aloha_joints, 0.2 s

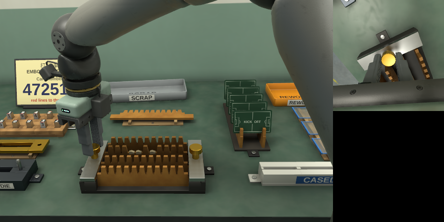R joints -49 27 8 90 -4 64 -11, 355 443 868, 0 0 -100, 93 -37 0, 24. Torso joints 342. Camera -205 260 1239, 88 5 -47, 4 -100 -3
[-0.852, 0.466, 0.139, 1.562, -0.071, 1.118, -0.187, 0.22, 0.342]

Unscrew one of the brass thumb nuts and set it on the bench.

[-0.771, 0.472, 0.252, 1.562, -0.128, 1.124, -0.658, 0.00, 0.342]
